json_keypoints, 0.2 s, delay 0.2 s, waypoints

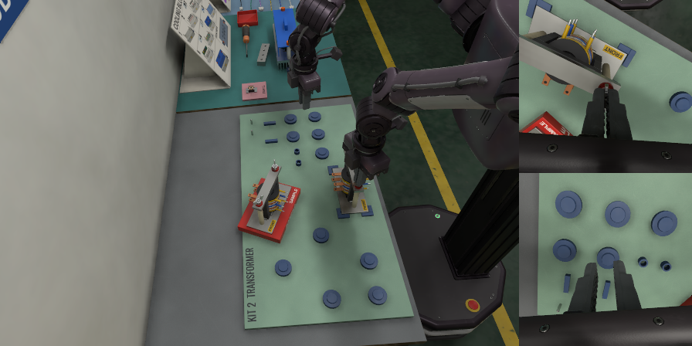R 486 -228 926, 0 0 -100, -28 96 0, 16. L 383 58 920, 0 0 -100, -39 92 0, 2. Base. Camera 588 587 1659, 4 -61 -79, -100 4 -9
{"right": {"points": [486.0, -227.5, 1045.9, 490.8, -245.3, 926.0, 480.6, -210.4, 925.9]}, "left": {"points": [383.3, 58.6, 1040.1, 379.1, 68.6, 920.1, 387.8, 47.9, 920.2]}, "base": [0.0, 0.0, 0.000]}

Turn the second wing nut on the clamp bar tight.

{"right": {"points": [485.6, -227.3, 1045.9, 490.6, -245.3, 926.0, 480.2, -210.4, 925.8]}, "left": {"points": [383.9, 58.5, 1041.2, 383.3, 88.0, 921.1, 384.0, 28.6, 921.2]}, "base": [-0.3, 0.1, 0.000]}
